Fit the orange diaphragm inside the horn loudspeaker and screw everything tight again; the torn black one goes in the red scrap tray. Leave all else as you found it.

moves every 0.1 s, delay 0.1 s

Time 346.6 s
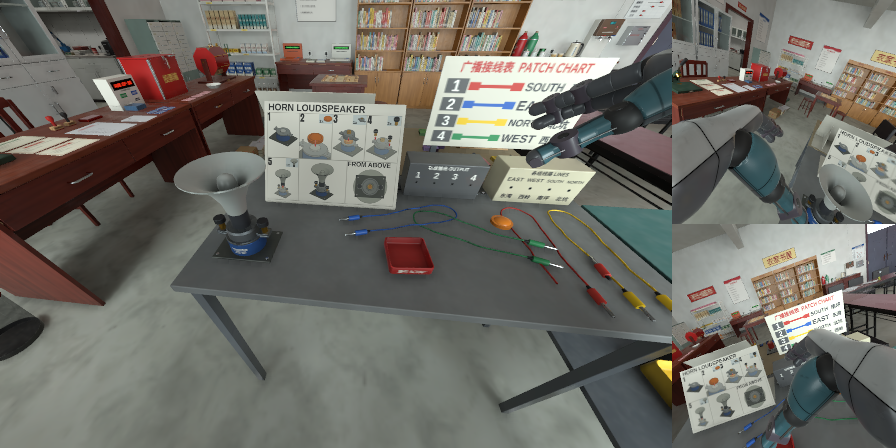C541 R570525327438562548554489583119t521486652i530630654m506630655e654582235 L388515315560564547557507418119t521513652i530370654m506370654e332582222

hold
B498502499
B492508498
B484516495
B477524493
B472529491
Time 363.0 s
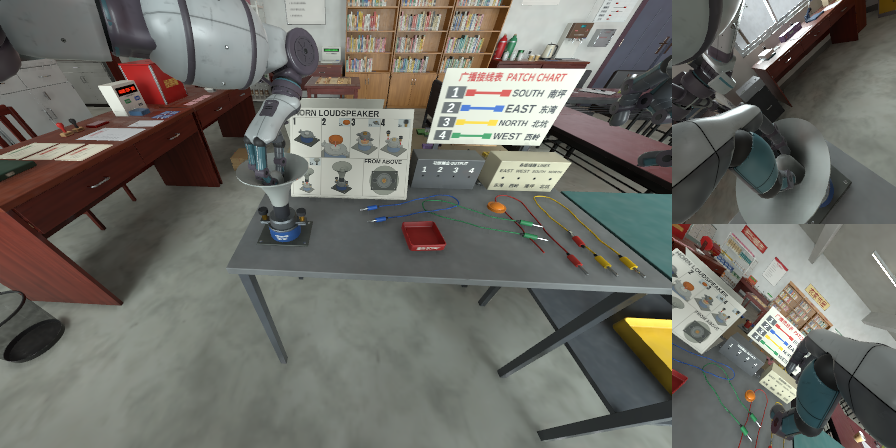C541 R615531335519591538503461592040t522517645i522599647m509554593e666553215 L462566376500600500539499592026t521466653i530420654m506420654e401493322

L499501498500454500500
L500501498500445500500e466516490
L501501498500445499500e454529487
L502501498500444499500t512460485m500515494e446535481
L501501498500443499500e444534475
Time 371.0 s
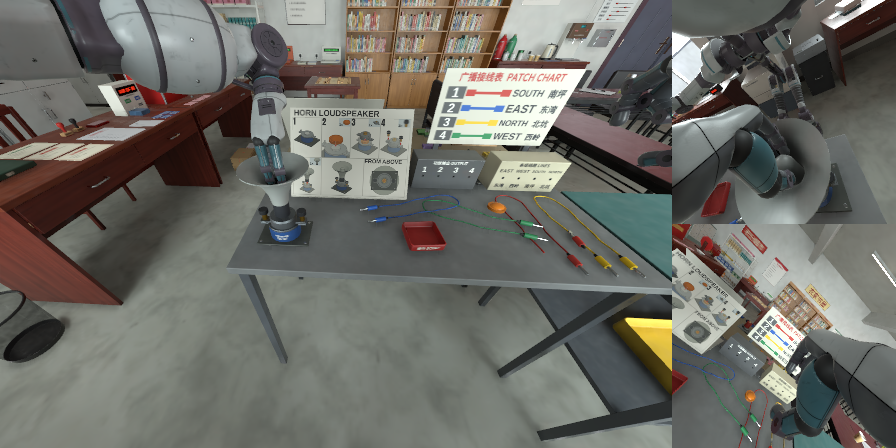C541 R615531335519591538503461592040t522517645i522599647m509554593e666553215 L462566375499600501467499594026t521466653i529420654m505420654e388500319

L500501498500443498500
L501501498501444498500e453500461
L501501499501446498500e459494460
L501501499500449498500e467490463
L501501499500455498500
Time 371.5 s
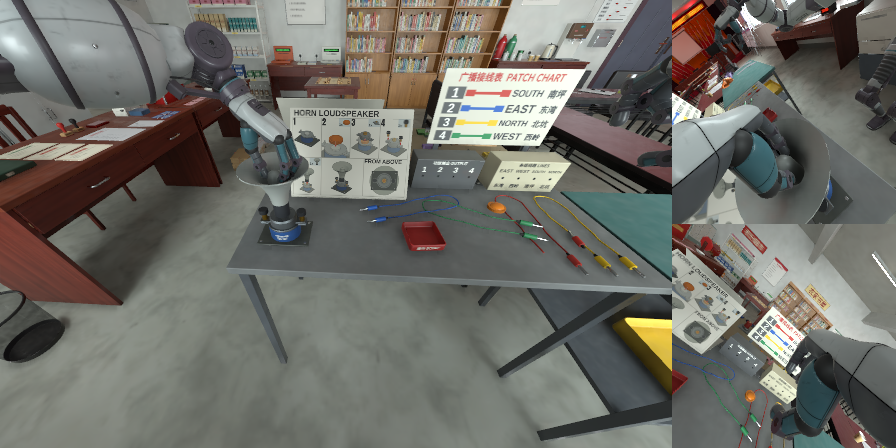C541 R615531335519591538503461592040t522517645i522599647m509554593e666553215 L463566375498600500402498520026t520466653i529420654m505420654e363504303

L501501499501460499500e483483472
L501501499501463499500
L500501499501465499500
L500501499501468499500e495489487
L500501499500469500500e495500494
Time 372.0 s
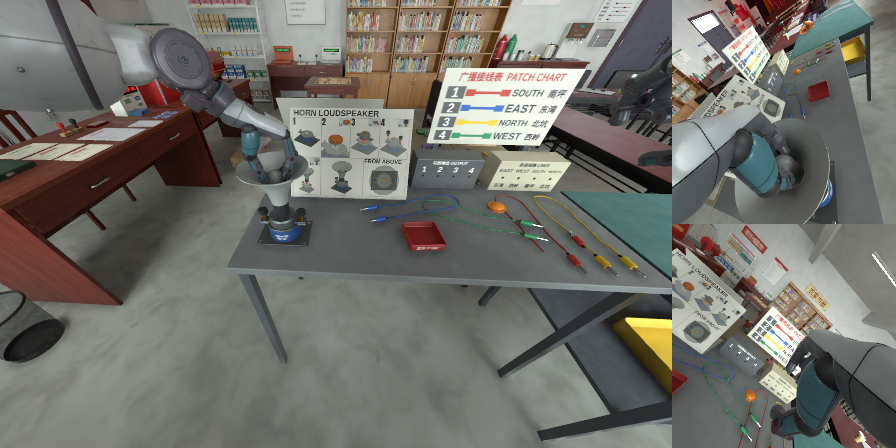C541 R615531335519591538503461592040t522517645i522599647m509554593e666553215 L463566375500600500414500448026t519466653i529419654m505419654e356495289

L500501499500469500500e497505499
L500501499501468500500e499508503
L500501500501467500500e502512509
L500501500500466500500e505514514
L500501500500462501500e511516522
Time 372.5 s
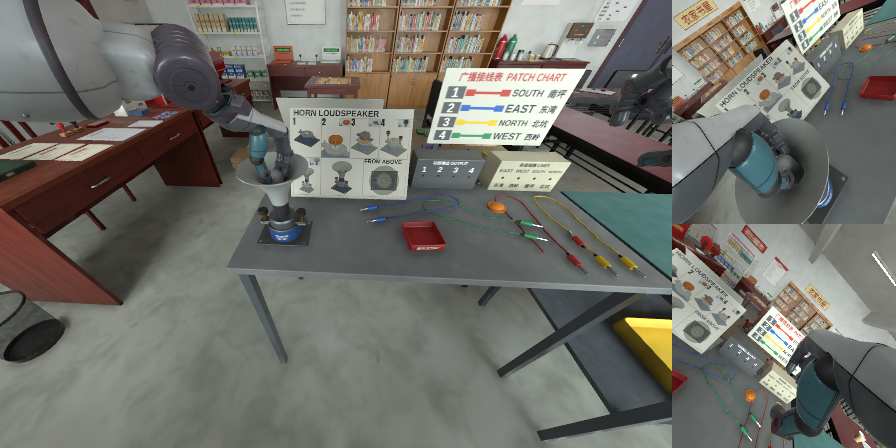C541 R615531335519591538503461592040t522517645i522599647m509554593e666553215 L463566375500600500457500410026t519465653i529419654m505418654e355498290

L500501500500456501500e519519531
L499501500500451501500e528515537
L499501500500447501500
L499501500499444501500e548488538
L499501500499443501500e552478533
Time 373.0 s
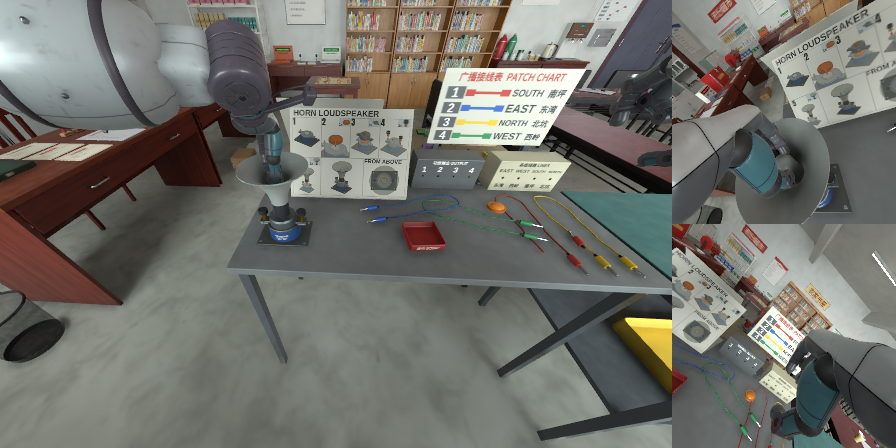C541 R615531335519591537503461592040t522517645i522599647m509554593e666553215 L464566375501600501537500407026t521465653i529419654m505419654e366504305

L498501500499443502500e552481530
L498501499499444502500e549483525
L499500499499452502500t502476492i500516495m501508497e541482517
L499499498499473502500t500496499i500503499m500501499
L499496498499494501500t500501500i500499500m500499500
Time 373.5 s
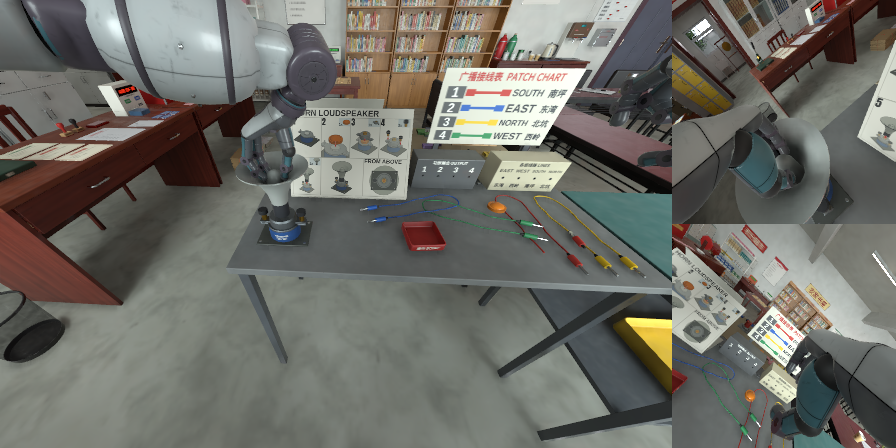C541 R615531335519591537503461592040t522517645i522599647m509554593e666553215 L463566376501600501598499481026t521465653i529418654m505419654e391494318

L499492498500506500500
L500491498500518500500t499500500i500499500m500499500
L501494499500536500500t499500500m500498500e476496484
L501499499500549500500t500503500i500497500m500496500e463500477
L500500498500554500500t500503500m500498500
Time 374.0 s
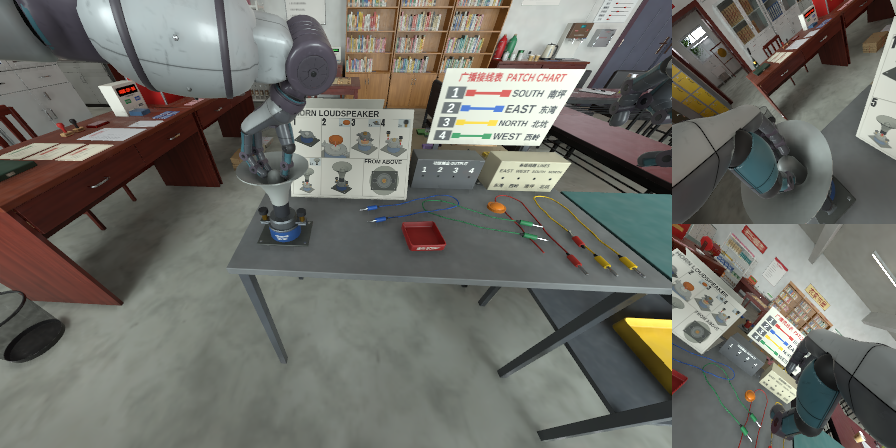C541 R615531335519591538503461592040t522517645i522599647m509554593e666553215 L463563376500600500592500460030t521467653i529416654m505417654e387492315

L499500498500555499500e446529472
L499500498500555498500
L499500499501554498500i501500500m501500501
L499499499501550498500e459525468
L499499499500547498500
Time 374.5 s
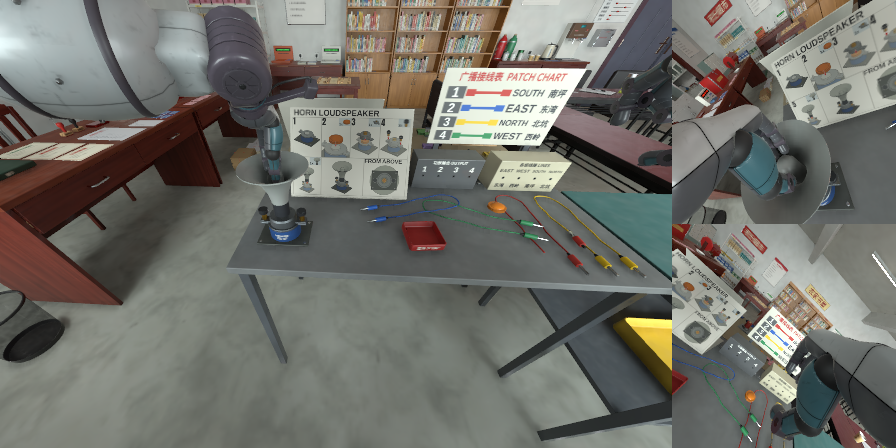C541 R615531335519591538503461592040t522517645i522599647m509554593e666553215 L464563375498600499516500401035t521470653i529414654m505415654e363504301

L500499499500543498500e475519478
L499500500500539498500
L499500500500538498500
L499500501499537498500m500499500
L498500501499536498500
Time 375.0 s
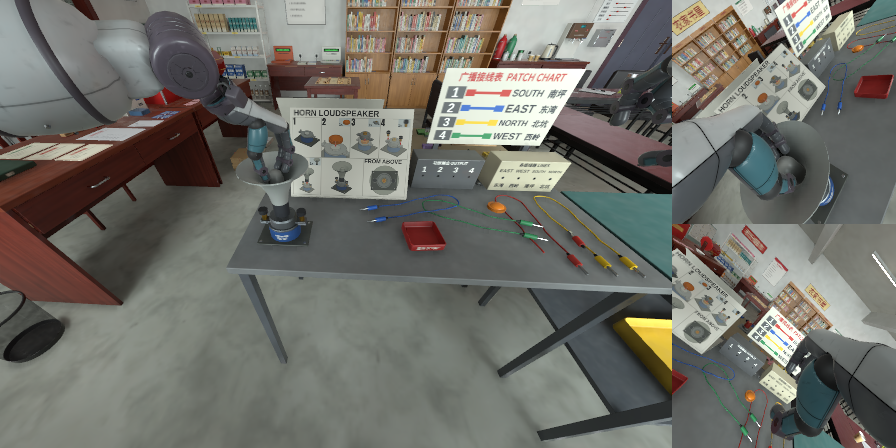C541 R615531335519591538503461592040t522517645i522599647m509554593e666553215 L464563374498600501441499419035t521470653i530414654m506415655e351513292

L499500501499537498500
L499500501499538499500
L499500501499539499500
L499500501499540499500
L499500501499544500500
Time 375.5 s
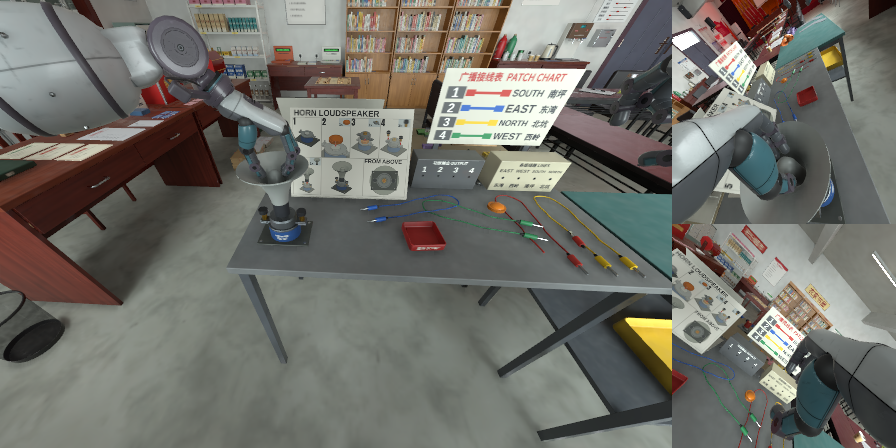C541 R615531335519591538503461592040t522517645i522599647m509554593e666553215 L463563374499600501403500476036t521470653i530414654m506414655e353521297

L500500501498548500500e532507534
L500500501498552501500
L500500502499554501500e543499537
L500500502499555501500e547492536
L501499501499554502500e547490532
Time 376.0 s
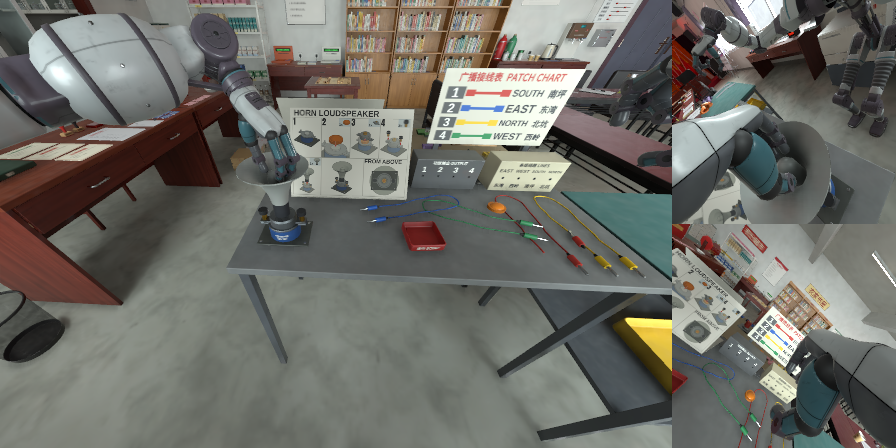C541 R615531335519591537503461592040t522517645i522599647m509554593e666553215 L462563375501600502421500561036t521470653i530414654m506414655e370524313

L501499501499547502500
L501500501499539502500e532491519
L500501501499535502500t500499500m500502500e529470511
Re500500499 L500501501500536502500t501498500m500501500e530449504
L501500500500537502500t501489498i500506499m500504499e530443500
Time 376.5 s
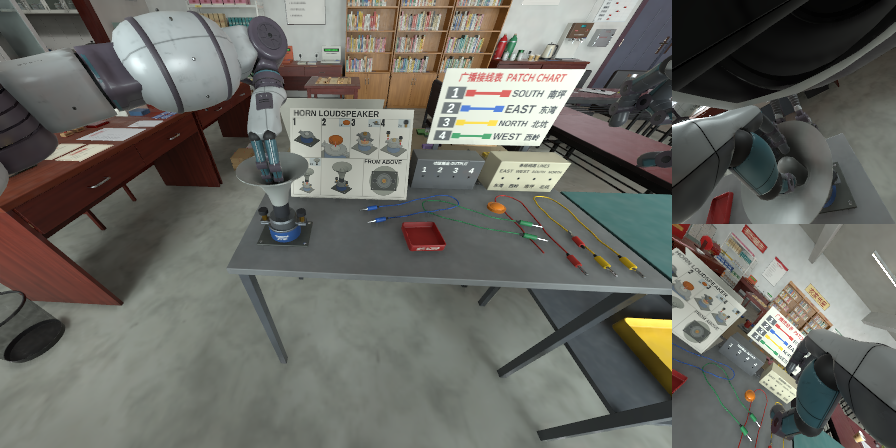C541 R615531335519591537503461592040t522517645i522599647m509554593e666553215 L462563375502600500492500600035t521470653i530414654m506414655e389517324

L501499500500536502500t500498500i500501500m500501500e530447498
L499504500500523502500t500494499i500503500m500503499
L499506500500509501500t499502501i500499501m500499501e507491500
L499507500m500499500
Lm500501500
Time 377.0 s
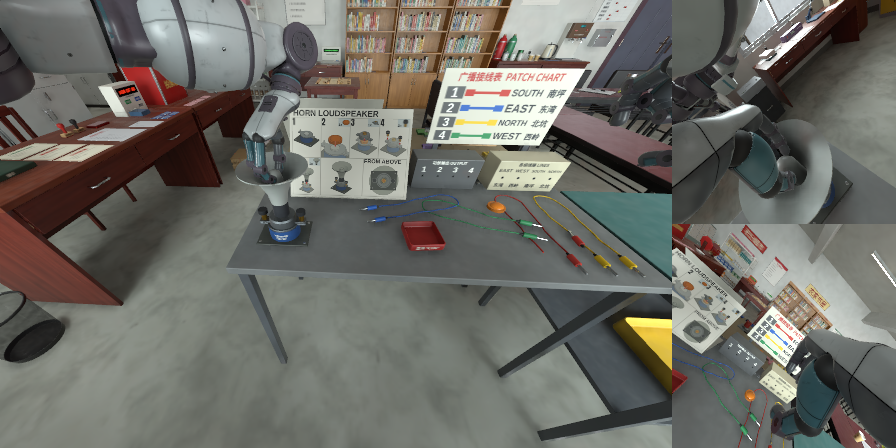C541 R615531335519591538503461592040t522517645i522599647m509554593e666553215 L462565376500600500539500592029t522467653i530417654m506417654e399499324

L500502499i500504500m500505500
Li500506500
Li500506500m500501500
Lt501482496i500508497m500503498
Lt503467490i499517494m500508496
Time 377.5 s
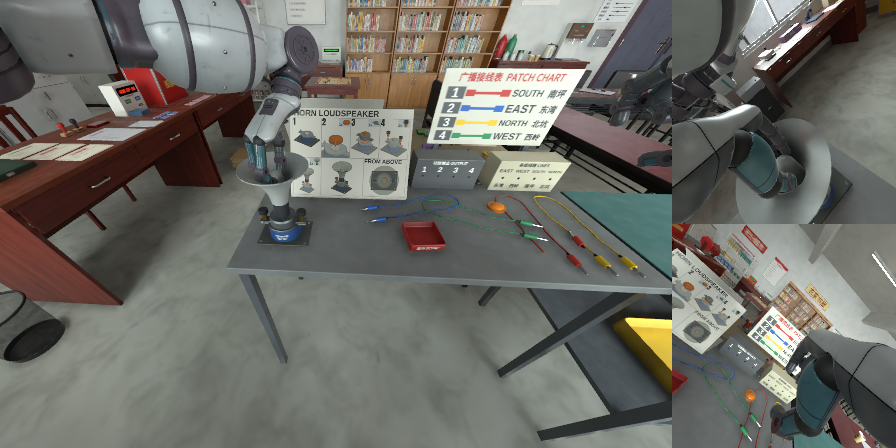C541 R615531335519591538503461592040t522517645i522599647m509554593e666553215 L462566375500600500539500592030t522470654i530419655m506420655e399499324

Lt504456483i499524490m500512495
hold
Li499525490m501513495
hold
hold
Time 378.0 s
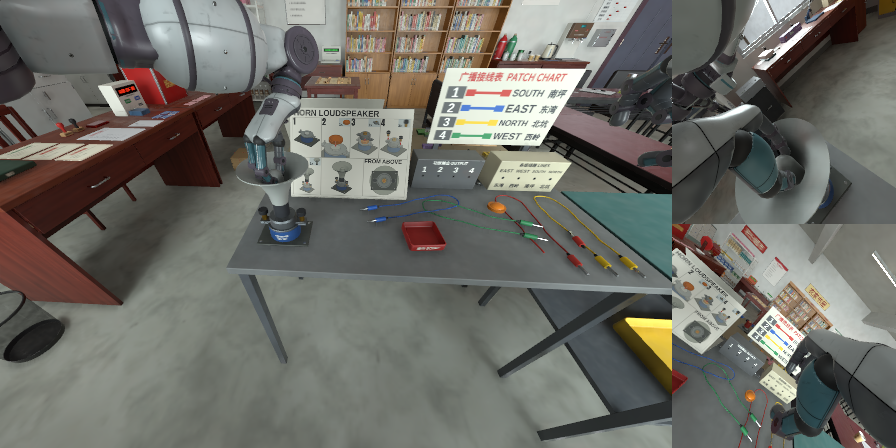C541 R615531335519591538503461592040t522517645i522599647m509554593e666553215 L462566376500600500539500592026t521467653i529420654m505420654e399499324

L500501499500477500500e492502497
L500501498500453500500e481502492
L500501498500444500500
L500501498500444499500
L500501498500444499500e449525478
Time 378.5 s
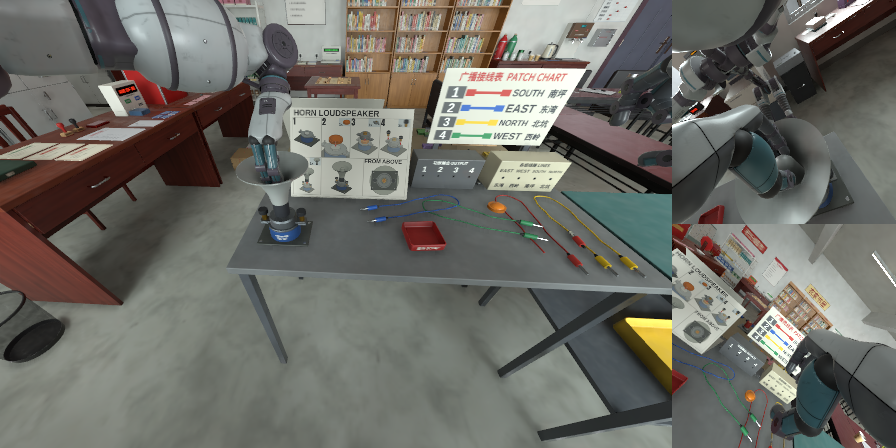C541 R615531335519591538503461592040t522517645i522599647m509554593e666553215 L462566375499600501487499599026t521467653i529420654m505420654e392499321

L500501498500443499500
L500501498500443499500e449511466
L501501498501444498500e453499461
L501501499501446498500
L501501499501449499500e466491462
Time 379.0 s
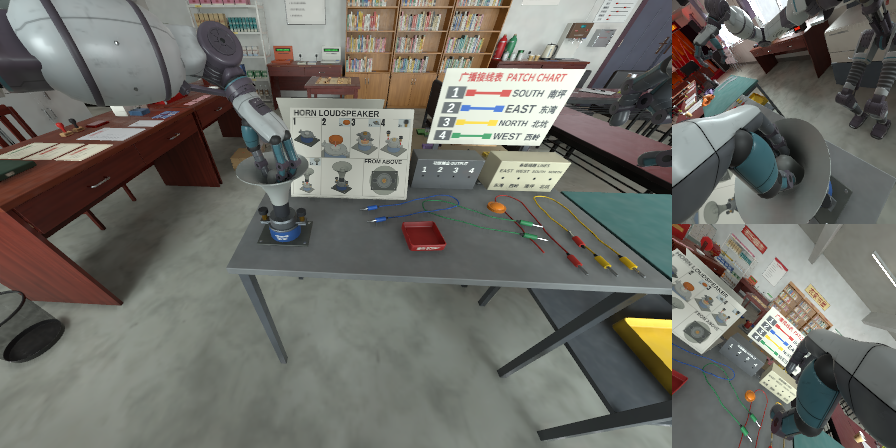C541 R615531335519591538503461592040t522517645i522599647m509554593e666553214 L463566375498600500408498539026t521467653i529420654m505420654e367505306

L500501499501454499500e475485466
L500501499501460499500
L500501499500463499500e490478476
L500501499500465499500e495478481
L500501499501468500500e495489487
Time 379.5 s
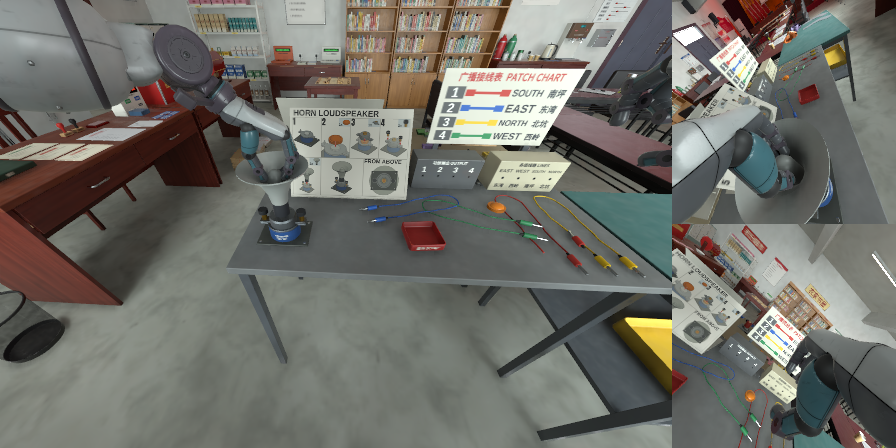C541 R615531335519591538503461592040t522517645i522599647m509554593e666553215 L463565375499600500409499460026t520466653i529420654m505419654e356497291

L500501499501469500500e495499493
L500501499500469500500e497503498
L500501499500468500500e499507503
L500501499500467500500e501511508
L500501499500466501500e505512514
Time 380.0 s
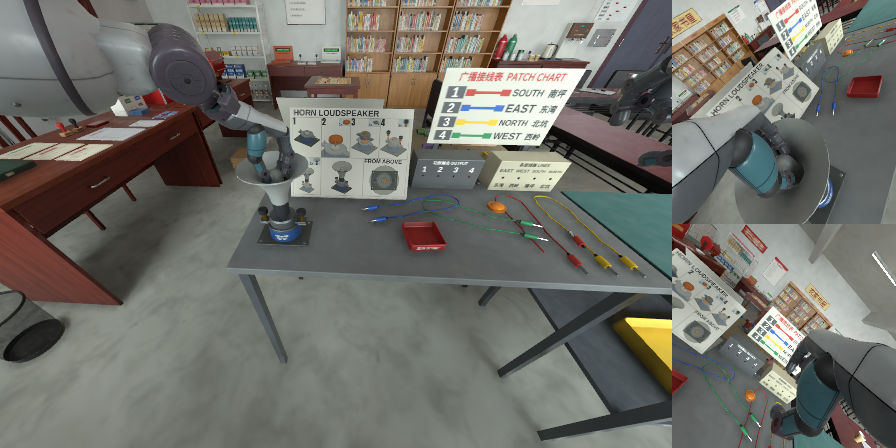C541 R615531335519591537503461592040t522517645i522599647m509554593e666553215 L463565375500600500446500416026t520466653i529419654m505419654e355495288

L500501499500462501500e511516522
L500501500500456501500e518520531
L500501500500451501500e529515538
L499501500499446501500
L499501500499444501500e548488538
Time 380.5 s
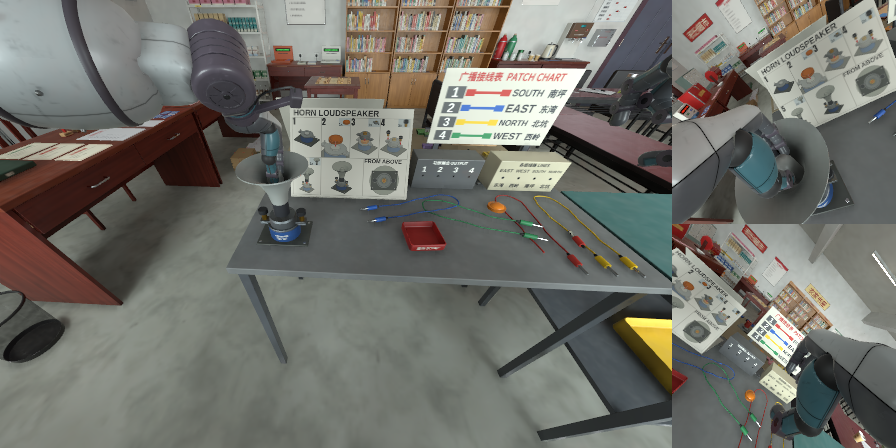C541 R615531335519591537503461592040t522517645i522599647m509554593e666553215 L464565375501600501518500402026t521466653i529419654m505419654e362504301

L499501499499444501500e552479533
L499501499499444502500e552481530
L499501499499443502500e552482526
L499500499499452502500t502475493i500517495m501509497e542482517
L499498498499473501500t500496499i500503499m500501499
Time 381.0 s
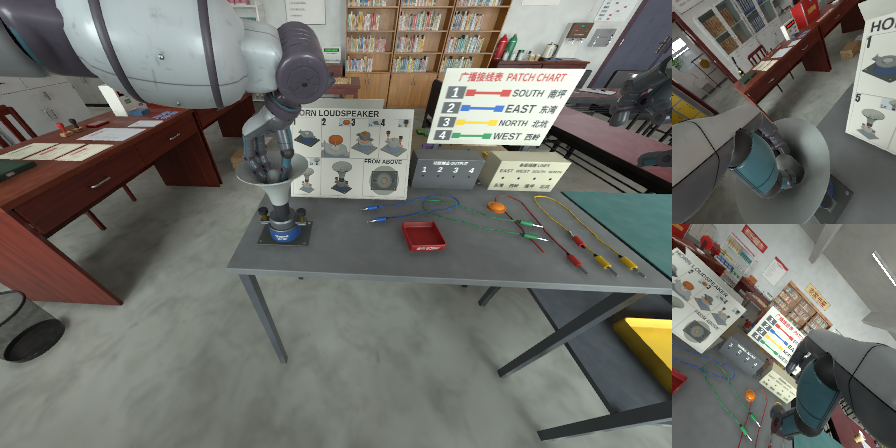C541 R615531335519591537503461592040t522517645i522599647m509554593e666553215 L463565376501600501594499465026t522466653i529419654m505419654e387495316

L500496498499494501500t500501500i500499500m500499500
L500493498499506500500
L500491498500518500500t499500500i500499500m500499500e491494492
L501494499500535500500t499501500m500498500e476495484
L501498499500547500500t500503500i500497500m500496500e464500478
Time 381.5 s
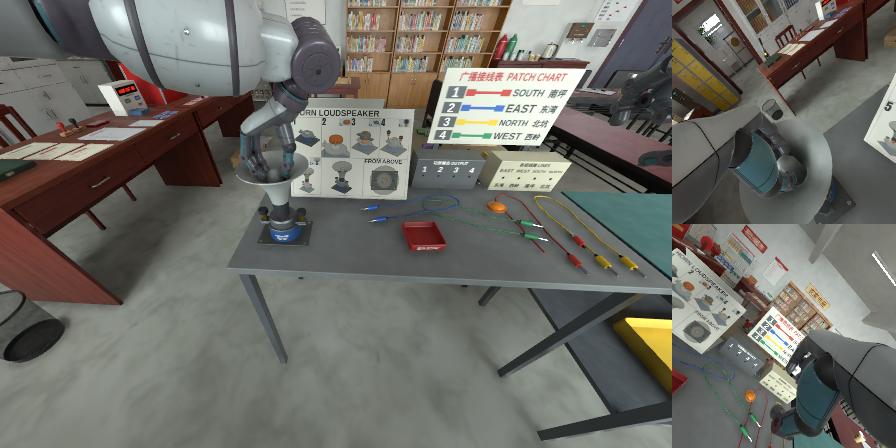C541 R615531335519591538503461592040t522517645i522599647m509554593e666553215 L463563376500600500597500475030t522468653i529417655m505418654e391492317

L500500499500552499500t500504500i500497500m500497500
L500500498500553499500m500499500e447534476
L500499498501553499500t500501500i500499500e445547475
L499501499501552498500t500499500i500501500m501500500
L499500499500551498500m500499500
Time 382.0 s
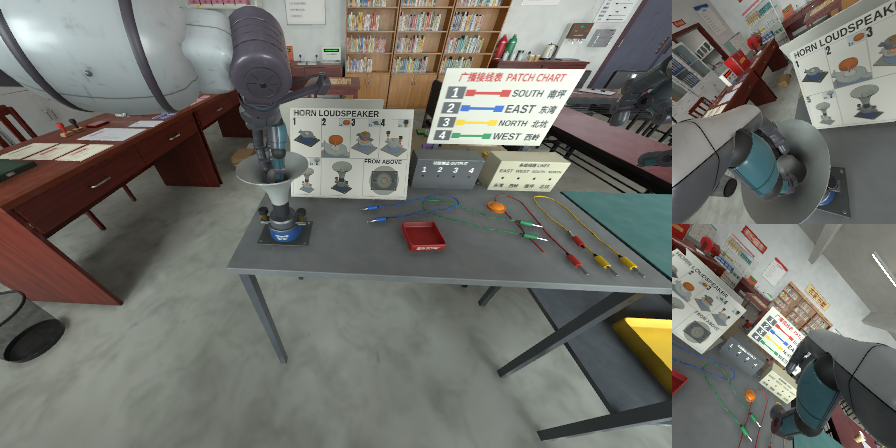C541 R615531335519591538503461592040t522517645i522599647m509554593e666553215 L464563375498600499538500408037t522471653i529413655m505415654e368502306

L499499499500548498500i501501500e464523470
L499499499500544498500
L499500500500541498500
L499500500500539498500e487514488
L498500501500538498500
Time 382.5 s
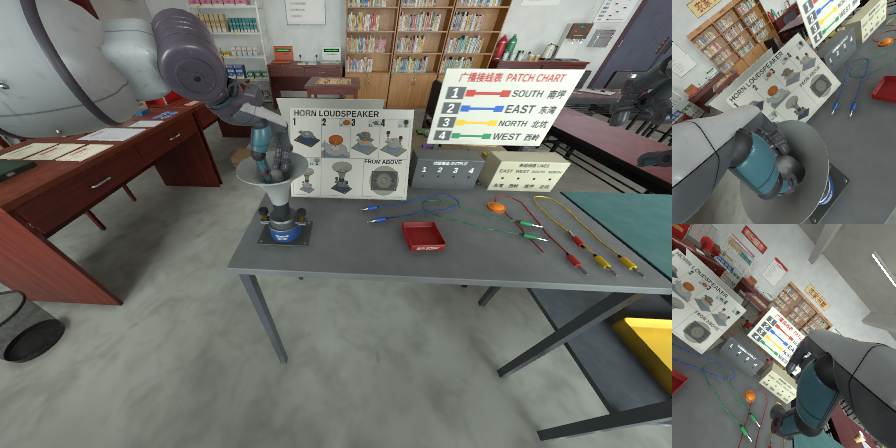C541 R615531335519591538503461592040t522517645i522599647m509554593e666553215 L464563374498600500455499411035t522470653i530414655m505414654e352514294

L498499501500538498500
L499500501499538498500e503509506
L499500501499538499500
L499500501499539499500
L500500501499542499500
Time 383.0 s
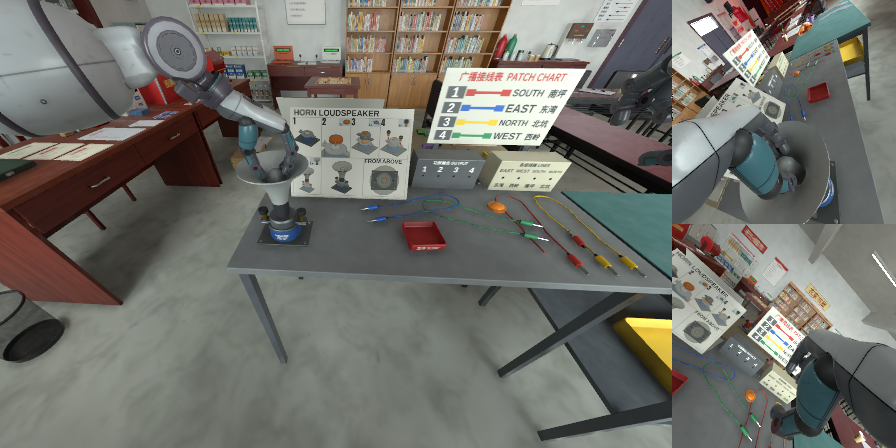C541 R615531335519591538503461592040t522517645i522599647m509554593e666553215 L463562374499600501408500461035t522470653i530414655m505414654e352519295

L499501501498544500500e525506529
L499501501498547501500
L500499502499551501500e538503537
L500500502499553501500e543501538
L501500502499553501500e545494536
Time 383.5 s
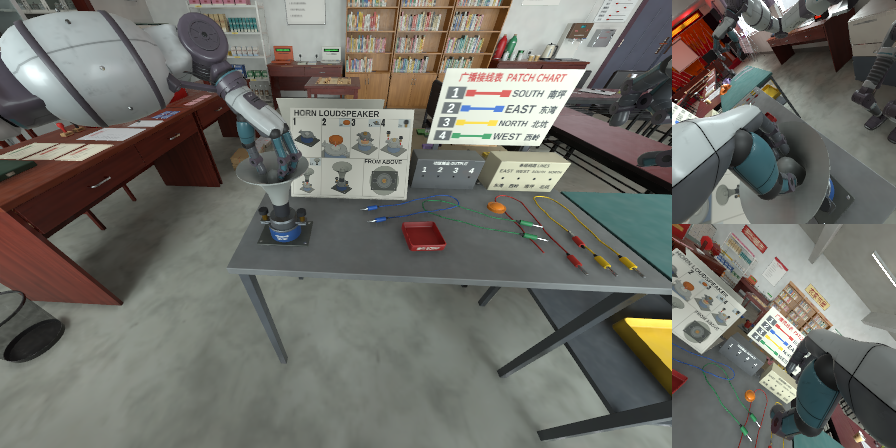C541 R615531335519591537503461592040t522517645i522599647m509554593e666553215 L462563374500600502410499543035t522470653i530414655m505414654e365524309

L501501501498553501500e546492532
L501499501499553502500e545490528
Re500499499 L501499501499549502500e540480520
L501499501500542502500e534459511
L501499501500538502500t499499500i500501500e532445503
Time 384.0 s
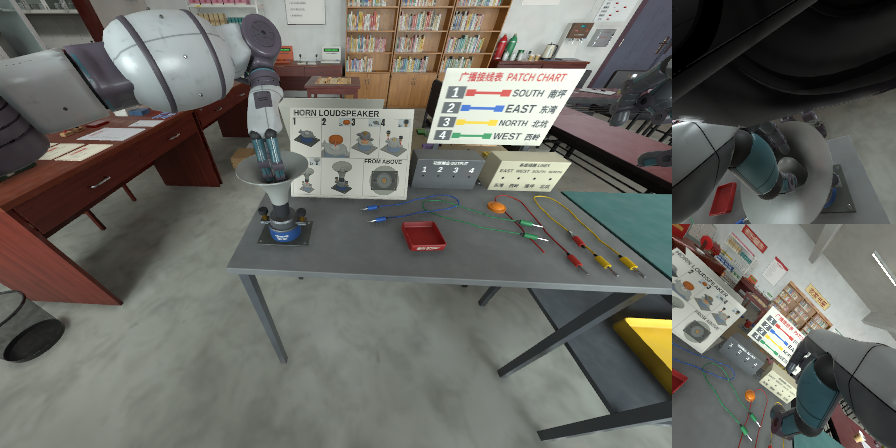C541 R615531335519591537503461592040t522517645i522599647m509554593e666553215 L462563375502600501484500599035t522470653i530414655m505414654e387519323

L500500500500541502500t500498500e534441499
L500501501500546502500t500490498i500506499m500502500e532447496
L500502501500536502500t500499500i500501500m501500500e522465496
L500505500500517501500t500491498i500506499m500503500
L499507500t499501500i500498500m500501500
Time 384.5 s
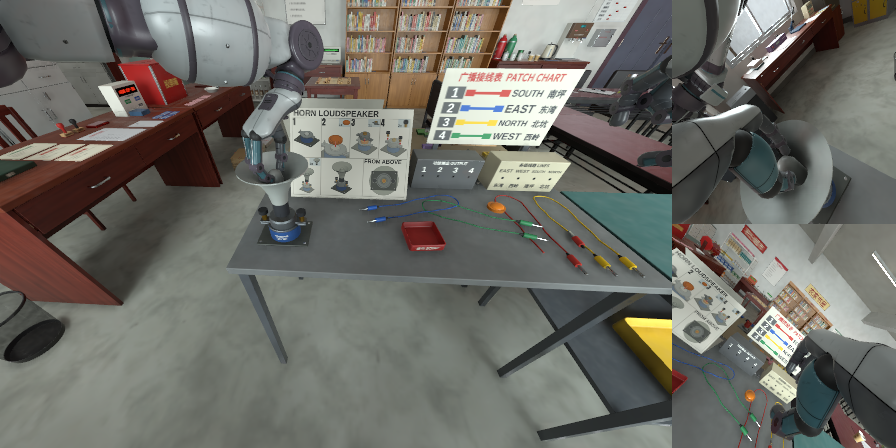C541 R615531335519591538503461592040t522517645i522599647m509554593e666553215 L462564376501600500554500584029t522467653i530418654m506415654e401494323

L499506500t499502500m500499500
L499505499500500501500m500502500
L500503500m500504500
Li500499500
Lm500504500
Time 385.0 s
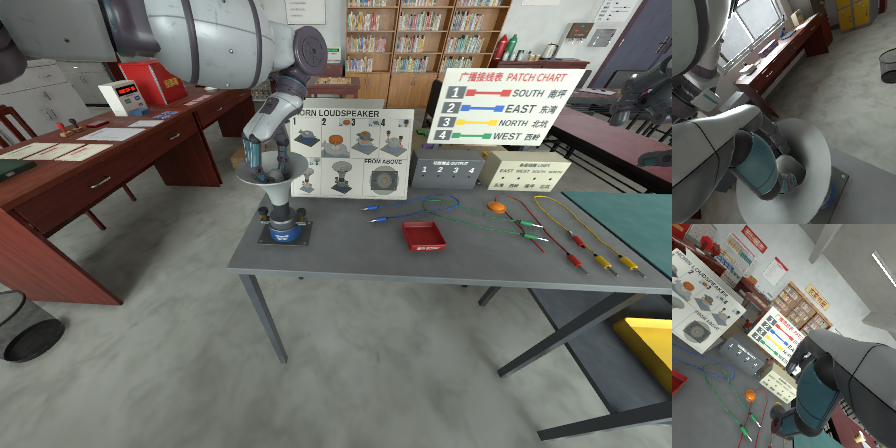C541 R615531335519591538503461592040t522517645i522599647m509554593e666553215 L462565375500600500557500582032t521470653i530416654m506418654e402494323

Lt501492499i500503500m500501500
Lt502476494i499513497m500506498
Lt504463487i499522493m501510495
Lt505461485i499523492m501512495
Lt505461486i500524492m501514495
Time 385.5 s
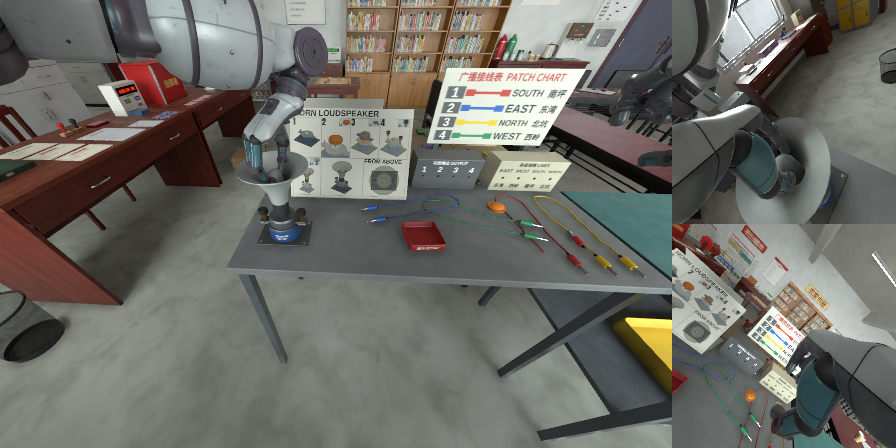C541 R615531335519591538503461592040t522517645i522599647m509554593e666553215 L463565376500600500557500582027t521466653i530418654m506420654e402494323

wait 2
L499501499t505461485
hold
L499501499500486500500e498500499
L499501499500463500500e491502497
L498501498500448500500e482504494
L498501498500444500500
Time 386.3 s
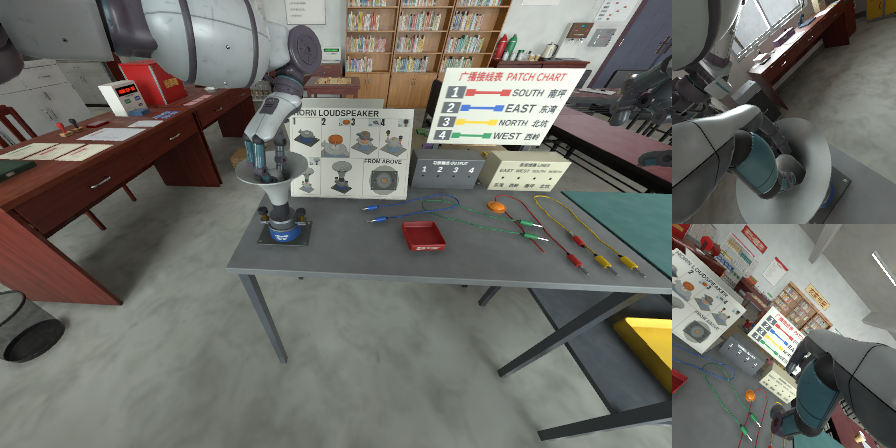C541 R615531335519591538503461592040t522517645i522599647m509554593e666553215 L462565375500600501535500594026t521467653i532420654m506420654e400494323

L499501498500444500500e457524487
L499501498500444499500e447534483
L498501498500443498500
L499501497500443499500
L500501497500443499500
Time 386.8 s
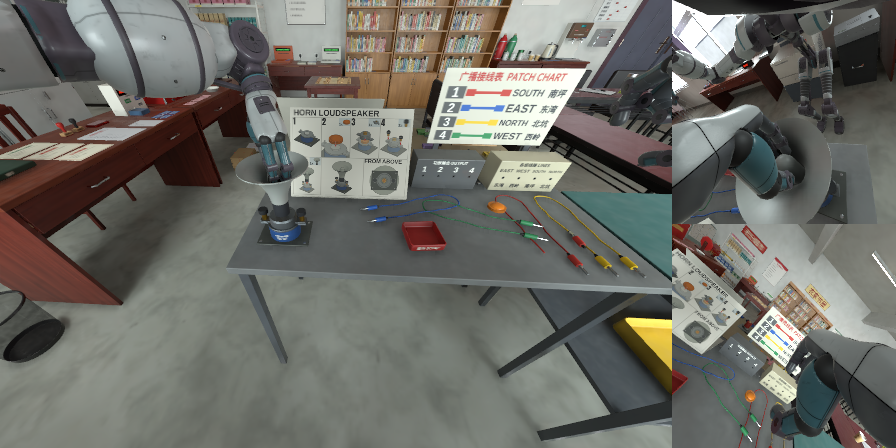C541 R615531335519591538503461592040t522517645i522599647m509554593e666552214 L463565375499600501438499578026t519467653i532420654m506420654e379504315

L500501498501443499500e455496459
L500501497501447499500t509460485
L500501497501453498500e472488465
L500501498500458498500
L501501497500463499500e489480476
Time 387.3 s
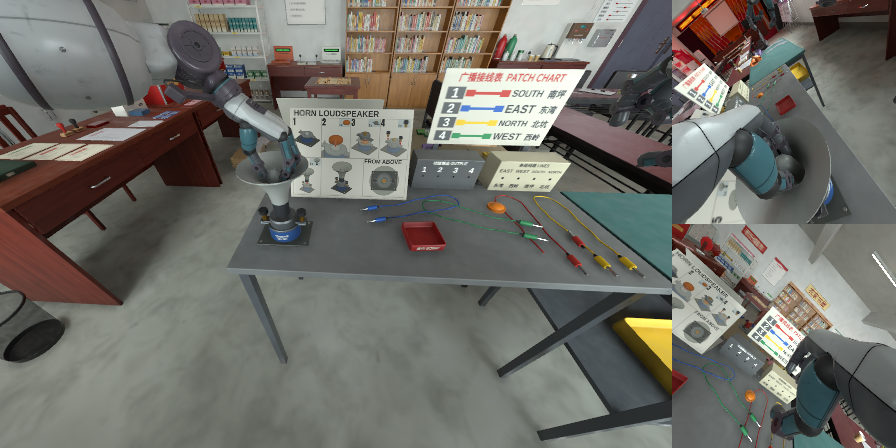C541 R615531335519591538503461592040t522517645i522599647m509554593e666553214 L463565375499600500400499491026t518467653i531420654m506420654e359501297

L501501497500468500500
L501501497500470500500e497482485
L501501497500470500500e496493490
L501501497500470500500t511461485m501515494e496500495
L501501498500470500500e497503499
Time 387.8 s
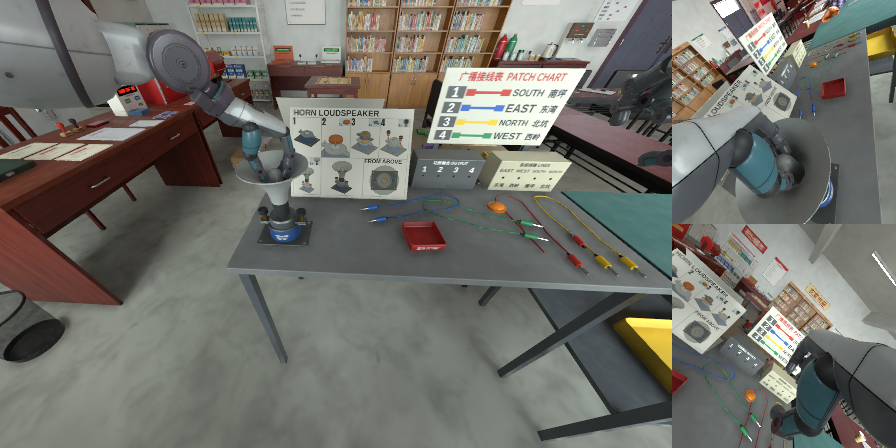C541 R615531335519591538503461592040t522517645i522599647m509554593e666553215 L463565375500600500424500436026t518466653i532420654m506419655e356492288

L501501498500470500500e500506504
L502501498500467501500e503509510
L502501498500463501500e507513517
L502501498500460501500e512516524
L502501499500454501500e521519534
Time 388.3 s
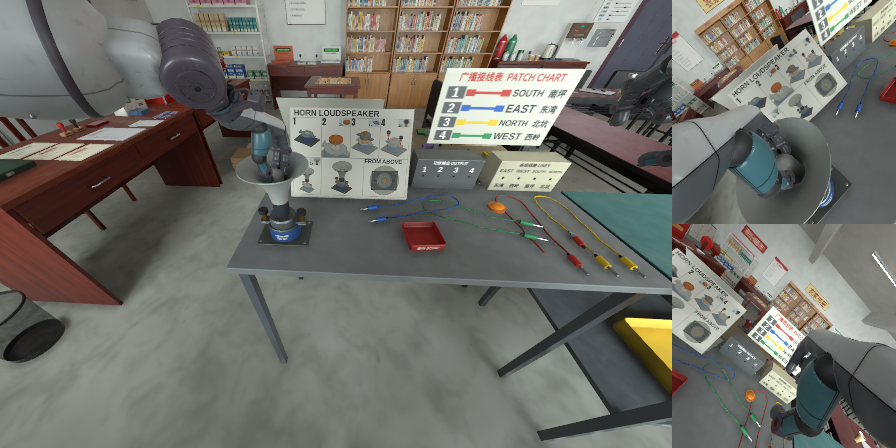C541 R615531335519591537503461592040t522517645i522599647m509554593e666553215 L463565375500600500473500404026t521466653i532419654m506419655e356497291

L502501499500448501500e532515541
L502501500500444501500i497525491
L501500501499443501500e549488538
L501500501499444501500e554479533
L501499501499444502500
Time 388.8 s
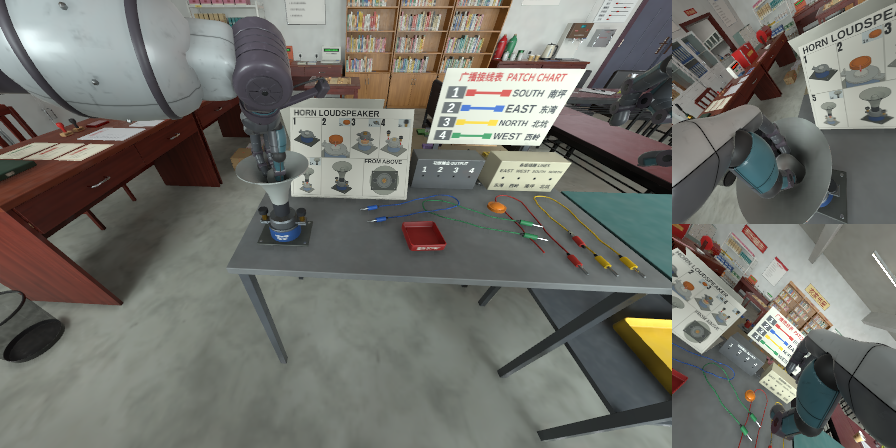C541 R615531335519591537503461592040t522517645i522599647m509554593e666553215 L463565375502600501563500422026t523466653i530418654m505420654e373500309

L500498500499443502500e550483524
L500497501499444501500e549472515
L500496501499460501500t503462485i500525491m501513494e536473506
L500496500500482501500
L499497500500496501500
